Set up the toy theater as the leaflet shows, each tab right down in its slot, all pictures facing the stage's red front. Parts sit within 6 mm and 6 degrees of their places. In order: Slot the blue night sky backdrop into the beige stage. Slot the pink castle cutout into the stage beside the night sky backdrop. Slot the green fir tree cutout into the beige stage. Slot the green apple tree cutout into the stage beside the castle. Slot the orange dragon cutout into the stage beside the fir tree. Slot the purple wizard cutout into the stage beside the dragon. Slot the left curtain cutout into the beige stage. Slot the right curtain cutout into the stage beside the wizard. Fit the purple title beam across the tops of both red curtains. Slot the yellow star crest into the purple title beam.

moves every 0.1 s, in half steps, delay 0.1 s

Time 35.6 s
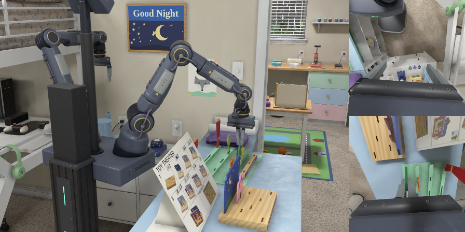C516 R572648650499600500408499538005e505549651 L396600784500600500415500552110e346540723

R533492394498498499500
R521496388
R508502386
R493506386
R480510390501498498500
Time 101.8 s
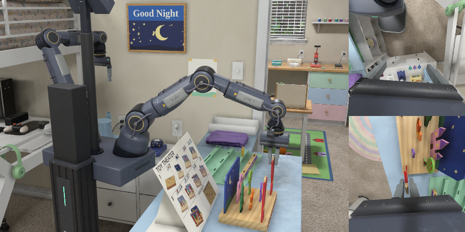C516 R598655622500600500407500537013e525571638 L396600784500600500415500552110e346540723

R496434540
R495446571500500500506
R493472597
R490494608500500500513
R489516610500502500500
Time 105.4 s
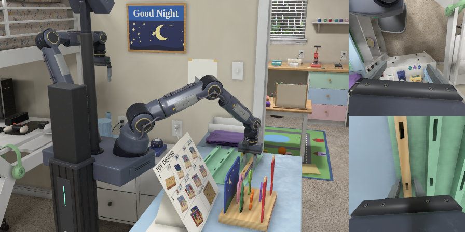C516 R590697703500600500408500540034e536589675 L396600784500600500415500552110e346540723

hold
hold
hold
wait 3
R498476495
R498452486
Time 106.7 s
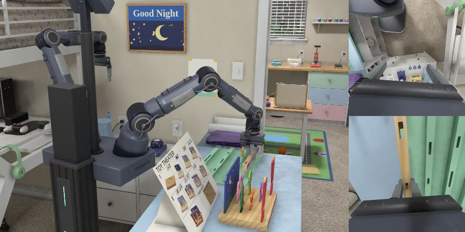C516 R590681693500600500408500540019e532576667 L396600784500600500415500552110e346540723

R498430408
R496436407500498500500
R496438407
R497436405
R497440405500498500500
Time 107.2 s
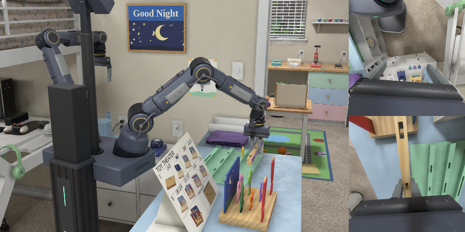C516 R590662667500600501408500539019e522564652 L396600784500600500415500552110e346540723

R496438403
R496440403
R495442404498498499500
R494442402
R493442399
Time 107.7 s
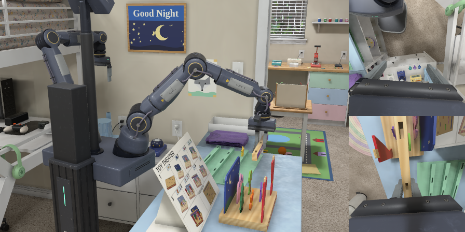C516 R590649645500600500407500538019e517560645 L396600784500600500415500552110e346540723

R492450401
R493454395
R494462393500498500500
R494476393
R493492395
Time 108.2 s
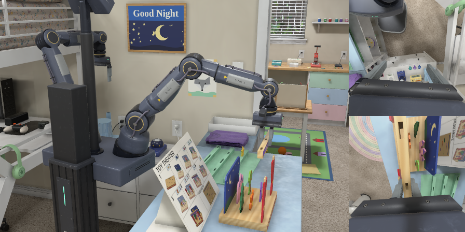C516 R589636615500600500407500536019e516561636 L396600784500600500415500552110e346540723

R492514407
R493530423
R495536455
R497528483
R497518496
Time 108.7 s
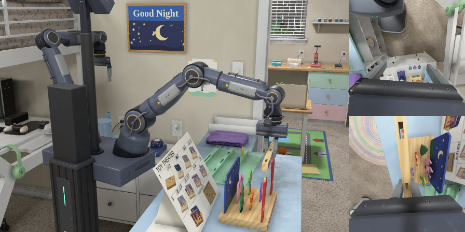C516 R588642597500600500407500536019e519567630 L396600783500600500415500552110e346540723

R498510499
hold
R497500501
hold
hold
hold
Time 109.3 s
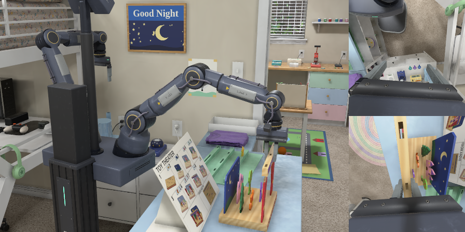C516 R588644597500600500407500536019e519568630 L396600784500600500415500552110e346540723

R496500500
R496506500
R497508501
R497510501
R498508499
R498508499
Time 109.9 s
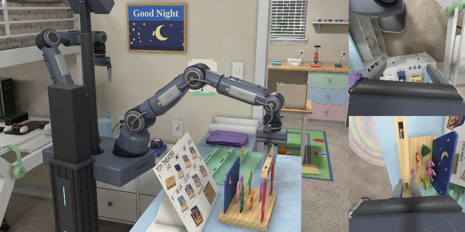C516 R588647597500600500407500536019e519568630 L396600784500600500415500552110e346540723

R498508499
R497510501
R496510500
R496510500
R497510501
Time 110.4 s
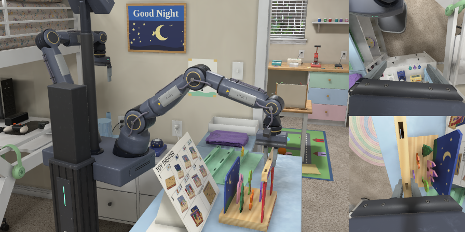C516 R588649597500600500407500536019e520569629 L396600784500600500415500552110e346540723

R497508501
R497508501
R498508499
R498504499
hold
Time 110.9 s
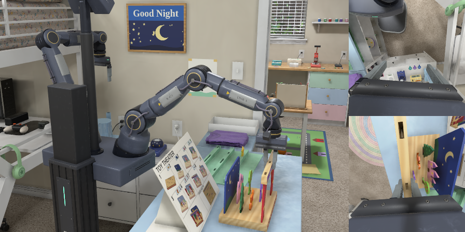C516 R588652597500600500407500536019e520570629 L396600784500600500415500552110e346540723

hold
R498498499
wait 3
R497498501500500500510
R497498501500500500508
hold
R498498499
hold
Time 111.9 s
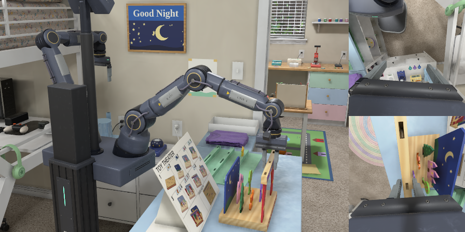C516 R588652597500600500407500536029e520570629 L396600784500600500415500552110e346540723

R498482499
R497462501
R498444519
R497438543
R497444574
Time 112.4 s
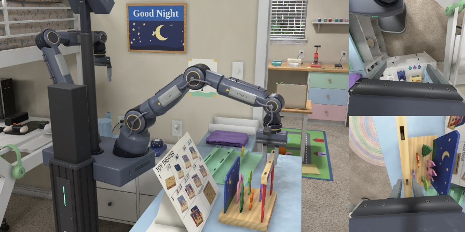C516 R588646598500600500407500536027e519568630 L396600784500600500415500552110e346540723

R497462594
R497478607
R497490612500502500497
R499500613
R498508615
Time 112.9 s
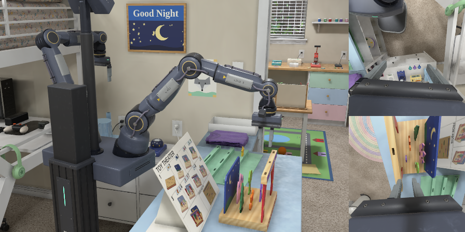C516 R588637624500600500407500537027e513557641 L396600784500600500415500552110e346540723

R499514613
R497518612502502501493
R498520610
R497522612
R498524610
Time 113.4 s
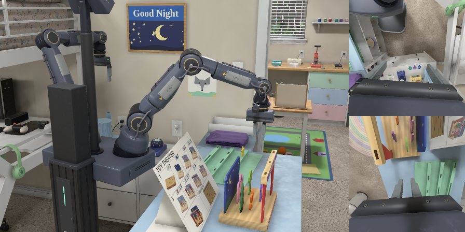C516 R588641651500600500407500538020e514556648 L396600784500600500415500552110e346540723

R498526610500502500500
R498530610
R498528606
R497528607
R497530607501502498500
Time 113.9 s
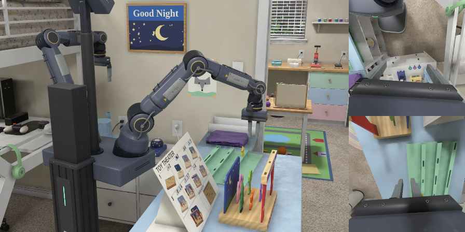C516 R587650682499600500408500539020e520561660 L396600784500600500415500552110e346540723

R498530606
R498530606
R498532606
R497536607
R497540603
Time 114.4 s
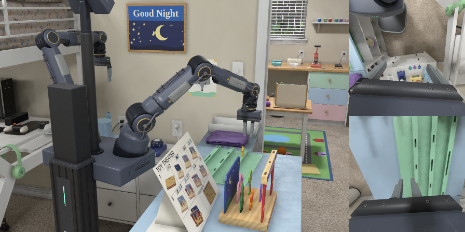C516 R587658710500600500408500540020e526570675 L396600784500600500415500552110e346540723

R497544603
R498552588
R497558570
R498554541
R499538520
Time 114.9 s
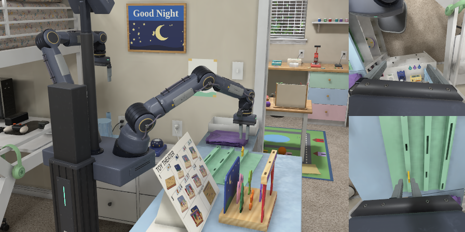C516 R587670732500600500408500540020e529581687 L396600784500600500415500552110e346540723

R500524504
R498514499
R499506497
R498502499
hold
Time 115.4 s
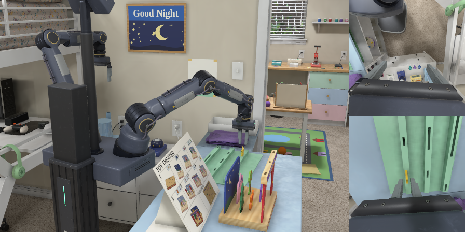C516 R587677734500600500408500540020e531586690 L396600784500600500415500552110e346540723

hold
hold
R498516499
R498534499
R499546497
R499544497
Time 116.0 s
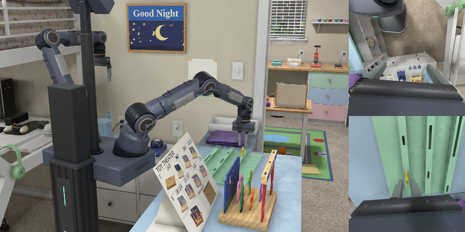C516 R587681734500600500408500540020e531588691 L396600784500600500415500552110e346540723

R498534499
R498522499
R498512499
hold
R498502499
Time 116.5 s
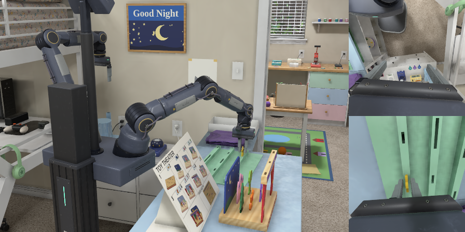C516 R587689734500600500408500540020e533593692 L396600784500600500415500552110e346540723

hold
R498498499500500500480
hold
hold
hold
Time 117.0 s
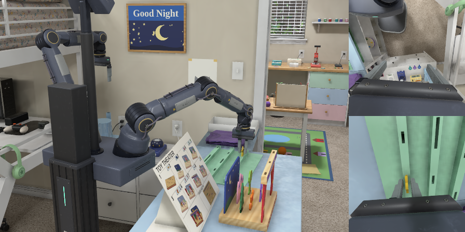C516 R587689734500600500408500540008e533593692 L396600784500600500415500552110e346540723

hold
hold
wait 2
R498474499
R498450495
R497426474
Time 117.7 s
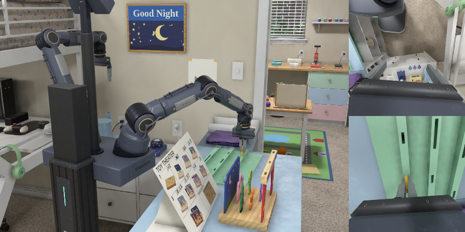C516 R587686734500600500408500540005e533592691 L396600784500600500415500552110e346540723

R498416450
R498416426
R497428410e487438431
R497438401
R498440394
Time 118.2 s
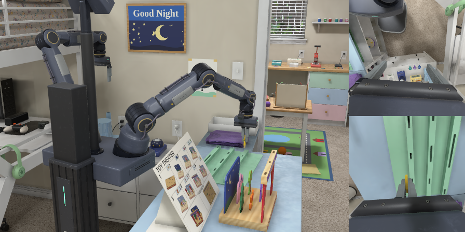C516 R587666715501600500408500540005e528573676 L396600784500600500415500552110e346540723

R498446394
R499448393499498502500
R498450390
R498452390
R498454390
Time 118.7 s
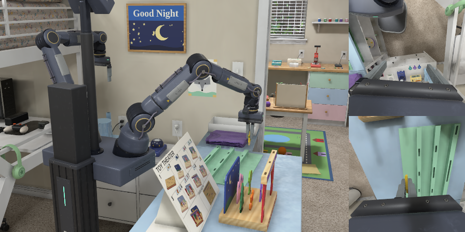C516 R587654691500600500408500539005e522563663 L396600784500600500415500552110e346540723

R499454393500498500500
R497452392
R499452391
R499450391
R500450394500498500500
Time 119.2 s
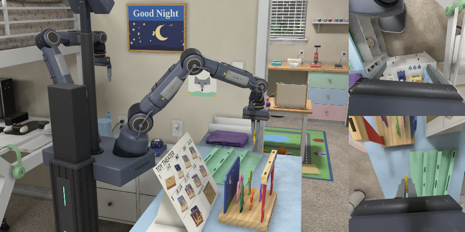C516 R587642663500600500408500538005e515557651 L396600784500600500415500552110e346540723

R499448393
R499448393
R499448393
R499448391498498499500
R499456391
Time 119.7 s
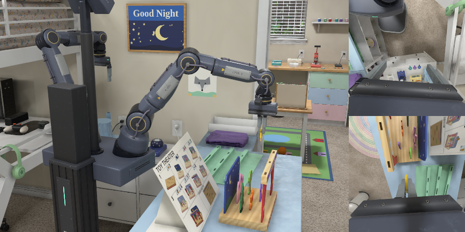C516 R588628632500600500407500537005e511555643 L396600784500600500415500552110e346540723

R499464388
R498482386
R497498387
R497520396
R497536414
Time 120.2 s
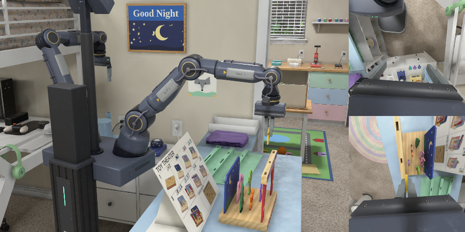C516 R588625604500600500407500536005e516562634 L396600784500600500415500552110e346540723

R497540445
R496534476
R496522494
R496512498
R497504501
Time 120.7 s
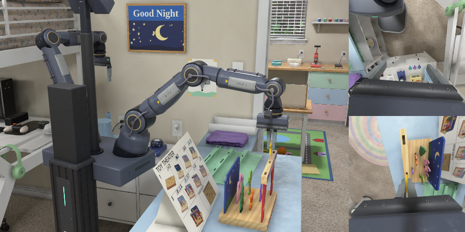C516 R587633596500600500407500536005e518566631 L396600784500600500415500552110e346540723

R497502501
hold
hold
R497500501
R497504501
R497508501
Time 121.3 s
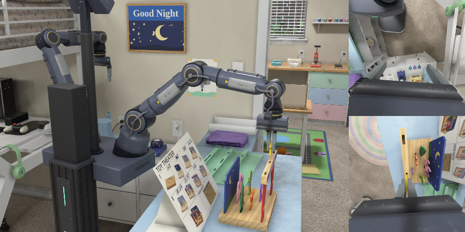C516 R587634597500600500407500536005e518566631 L396600784500600500415500552110e346540723

R498510499
R498510499
R497510501
R497510501
R497510501
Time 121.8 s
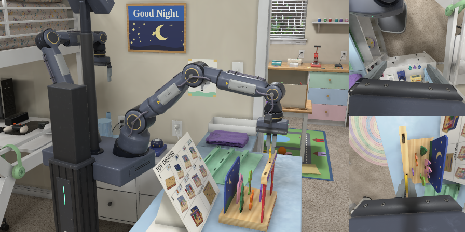C516 R588637597500600500407500536005e518566631 L396600784500600500415500552110e346540723

R496510498
R496510498
R497510501
R497510501
R497510501
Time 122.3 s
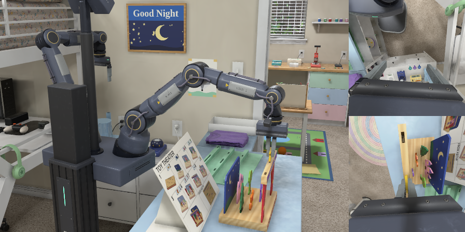C516 R588640597500600500407500536005e518567631 L396600784500600500415500552110e346540723

R498510499
R498508499
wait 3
R498498499
hold
hold
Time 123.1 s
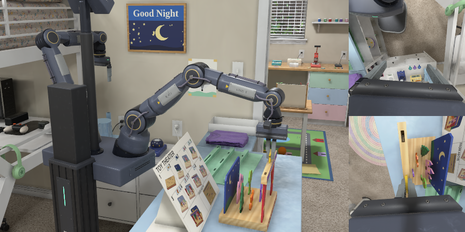C516 R588642597500600500407500536005e519567631 L396600784500600500415500552110e346540723

hold
R497498501500500500510
R497498501500500500508
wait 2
R498494499
R498478499
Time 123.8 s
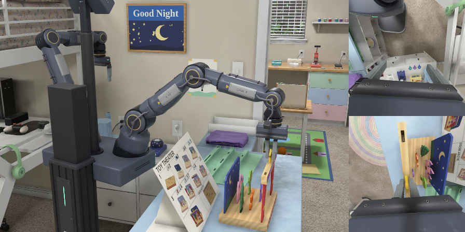C516 R588642597500600500407500536013e519567631 L396600784500600500415500552110e346540723

R496458500
R492434503
R483422507500500500517
R457430519
R429452532500500500533
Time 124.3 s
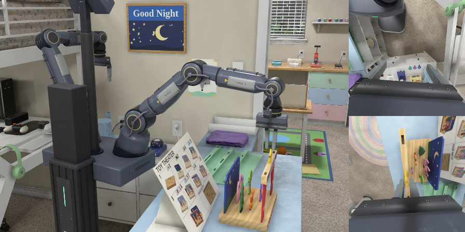C516 R586628598500600500407500536013e514561633 L396600784500600500415500552110e346540723

R413464542
R412472544500500500531
R416478540
R426480533502500501508
R445484527
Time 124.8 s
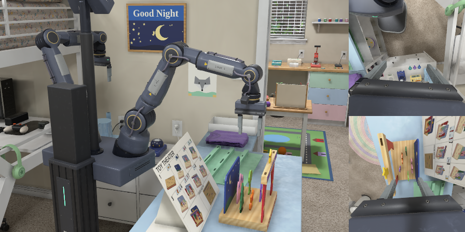C516 R565620608500600499407501536066e494545641 L396600784500600500415500552110e346540723

R463490517
R482496509
hold
hold
R498498499
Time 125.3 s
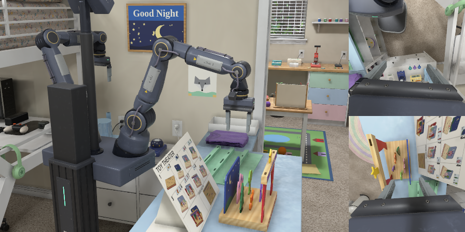C516 R558619611500600500407500536066e489542643 L396600784500600500415500552110e346540723

hold
hold
hold
hold
hold
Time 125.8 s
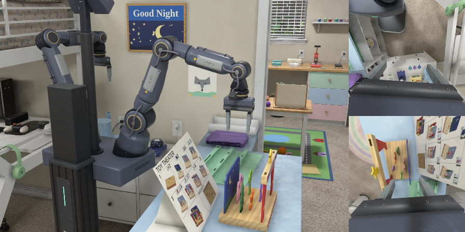C516 R558619611500600500407500536066e489542643 L396600784500600500415500552110e346540723

hold
hold
hold
hold
hold
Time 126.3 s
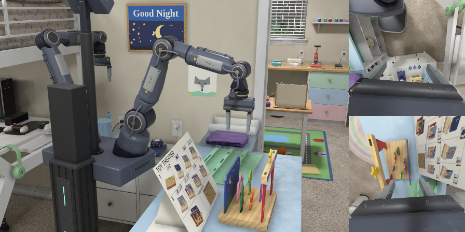C516 R558619611500600500407500536066e489542643 L396600784500600500415500552110e346540723

done
